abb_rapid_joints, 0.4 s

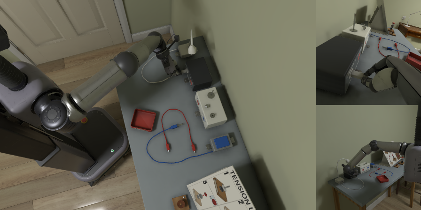R joints 100 8 27 62 99 82 10, 578 -242 41, 42 -38 -82, -67 -74 0, 0, tips 10 36 102, 13 48 106, 5 38 53, -8 36 47. Torso joints 741. Base. Camera 166 -579 1154, 19 25 -95, 71 -70 -4
MoveAbsJ [100.5,8.1,27.5,62.0,99.4,81.7,9.9], vmax, fine, tool0;
g_MoveTo 0.0;
Set_thumb [10.3,35.7,102.5];
Set_index [13.3,47.5,105.6];
Set_middle [5.3,37.8,53.0];
Set_ring [-8.4,35.5,47.2];
Set_torso [740.7];
Set_base [0.0,0.0,0.0];

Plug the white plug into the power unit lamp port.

MoveAbsJ [101.9,8.7,27.3,65.4,98.8,81.2,11.8], vmax, fine, tool0;
g_MoveTo 0.5;
Set_thumb [15.1,48.9,96.2];
Set_index [17.6,26.7,96.1];
Set_middle [5.3,37.9,52.9];
Set_ring [-8.3,34.8,47.9];
Set_base [0.1,-0.1,0.0];
